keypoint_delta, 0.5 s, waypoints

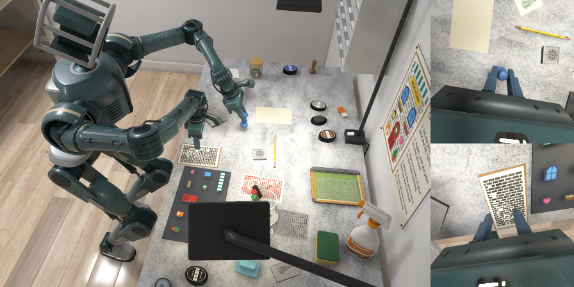R -82 1021 960, 0 100 0, -14 0 -99, 44. L 101 1018 1091, 42 90 -8, -18 0 -98, 21. Base. Camera 1086, -1 73 68, 100 2 0

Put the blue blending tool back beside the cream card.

R500500500 L497518500499501505498500496 B500500500
